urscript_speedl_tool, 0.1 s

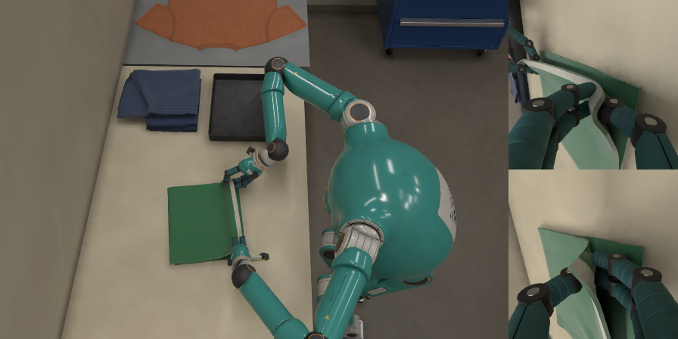R -90 1612 1097, -71 70 -7, 70 71 7, 0, tips 0 -10 147, 12 6 148, -12 5 147. L -50 1612 854, -9 64 76, 7 77 -64, 0, tips 0 8 146, 12 -5 147, -12 -5 148. Base. Camera 1651, 0 81 58, 100 0 0

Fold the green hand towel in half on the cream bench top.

speedl(in_tool([-0.001, 0.005, 0.000, 0.00, 0.00, 0.00]), a=5) # right
rq_move(255) # right
set_thumb([0.000, 0.000, 0.000]) # right
set_index([0.000, 0.000, 0.000]) # right
set_middle([0.000, 0.000, 0.000]) # right
speedl(in_tool([0.000, 0.000, 0.000, 0.00, 0.00, 0.00]), a=5) # left
rq_move(255) # left
set_thumb([0.000, 0.000, 0.000]) # left
set_index([0.000, 0.000, 0.000]) # left
set_middle([0.000, 0.000, 0.000]) # left
set_base([0.000, 0.000, 0.00])
